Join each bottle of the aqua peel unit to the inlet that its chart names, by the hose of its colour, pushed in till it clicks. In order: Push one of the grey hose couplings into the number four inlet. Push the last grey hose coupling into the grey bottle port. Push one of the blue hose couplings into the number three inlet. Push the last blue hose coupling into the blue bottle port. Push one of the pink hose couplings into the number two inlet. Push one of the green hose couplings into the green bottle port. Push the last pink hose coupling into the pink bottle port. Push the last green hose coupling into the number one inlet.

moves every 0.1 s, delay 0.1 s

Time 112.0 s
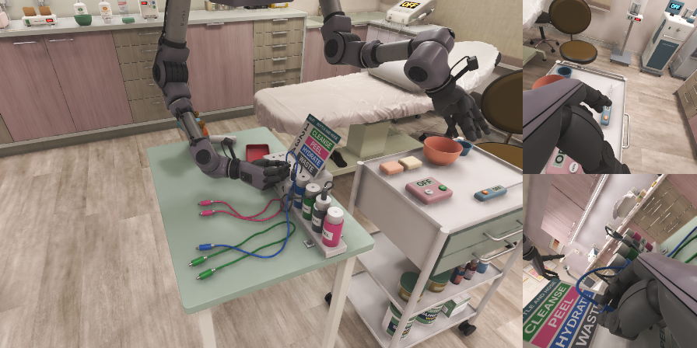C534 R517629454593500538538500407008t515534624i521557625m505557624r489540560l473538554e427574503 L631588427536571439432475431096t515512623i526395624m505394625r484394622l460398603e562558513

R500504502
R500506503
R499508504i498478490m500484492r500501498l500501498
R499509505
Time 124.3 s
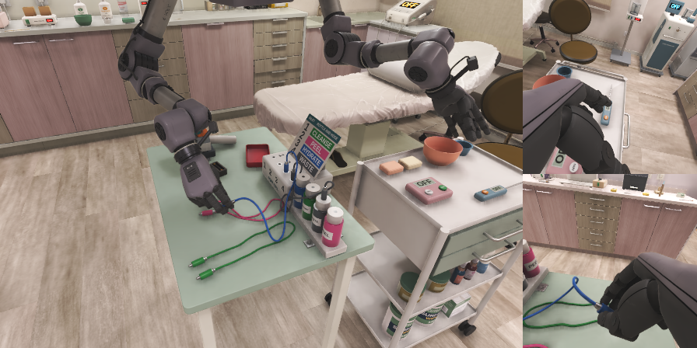C534 R480621403550586513522502402008t515533624i521556625m505556624r488542556l472539551e409565489 L631588427536571439432475431096t515512623i526395624m505394625r484394622l460398603e562558513

R537482524507497474500
R539485525507497474500
R540489525506497474500
R541494526506497474500
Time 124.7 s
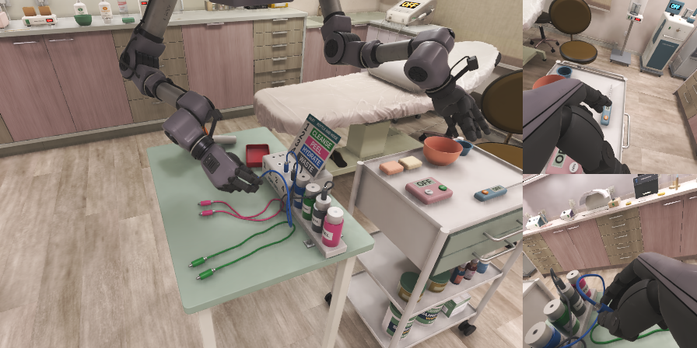C534 R498613414577560523527502404008t515533624i521556625m505556624r488542556l472539551e408565492 L631588427536571439432475431096t515512623i526395624m505394625r484394622l460398603e562558513

R542498526507497474500
R539502524507497475500
R535504520506497475500
R529506515505497478500
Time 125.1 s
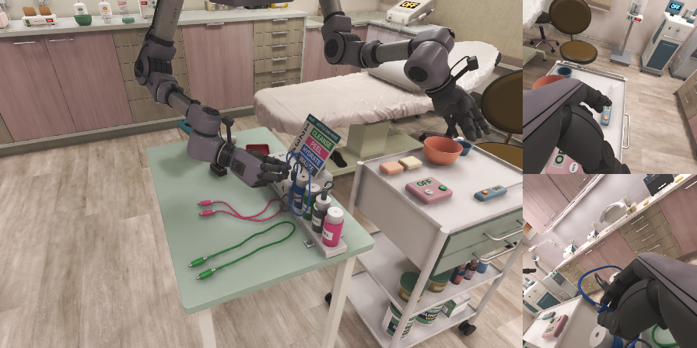C534 R516611425592525531532500405008t515533624i521556625m505556624r488542556l472539551e417570495 L631588427536571439432475431096t515512623i526395624m505394625r484394622l460398603e562558513

R524508511504498482500
R518508508503499488500
R511508506
R506506504
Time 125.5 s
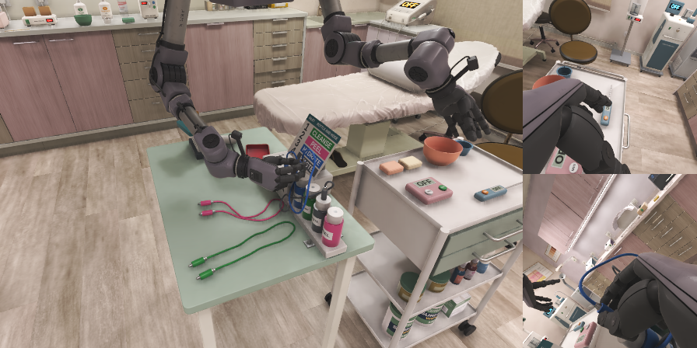C534 R525613430594502533533497406008t515533624i521556625m505556624r488542556l472539551e428574492 L631588427536571439432475431096t515512623i526395624m505394625r484394622l460398603e562558513

hold
hold
R500500499
hold
hold
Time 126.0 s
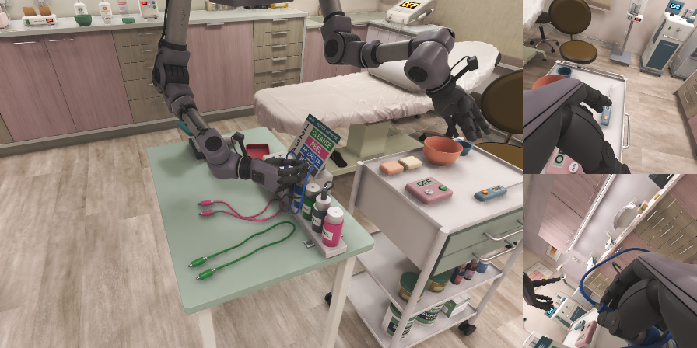C534 R526614430594502533533497406008t515533624i521556625m505556624r488542556l472539551e430575493 L631588427536571439432475431096t515512623i526395624m505394625r484394622l460398603e562558513

hold
R501502499
R501504498
R501504499
R500504500
